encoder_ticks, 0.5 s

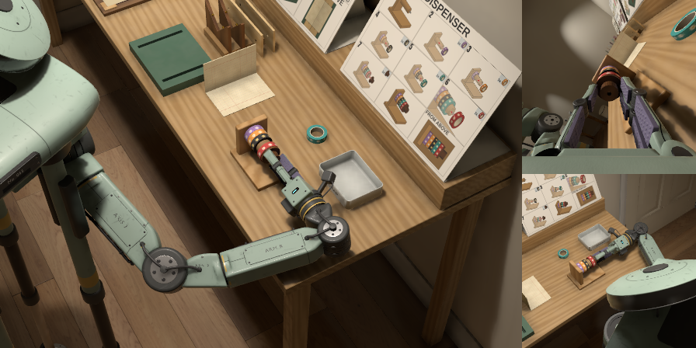R joints 105 65 -71 72 -27 105 -22, 528 -355 75, 40 92 0, 48 -21 -85, 37. Torso joints 539. Base. Camera -531 -1113 1571, 52 39 -76, 60 -80 -1
3245,2793,1236,2871,1742,3246,1794,37,539,0,0,2048

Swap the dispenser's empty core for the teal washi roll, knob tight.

3264,2868,1122,2871,1831,3217,2164,18,540,0,0,2048
